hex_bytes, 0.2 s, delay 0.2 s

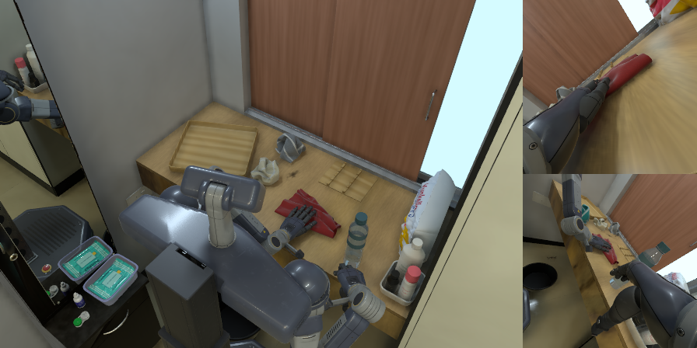R 233 1303 758, -3 98 21, -11 -21 97, 96, tips 15 -12 123, 21 105 125, 4 106 125, -13 107 122, -28 104 102. L 137 1481 1114, 27 88 38, -51 47 -72, 30, tips 55 -104 74, 27 -143 97, 5 -154 102, -17 -146 96, -40 -123 85. Base. Camera 2235, -1 72 70, 100 1 0

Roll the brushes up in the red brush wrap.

8008008008008008000008008008008008008008008008008008008008008008008027DB813800800800B048108017FC80080080080080080080C814815800800800800800800
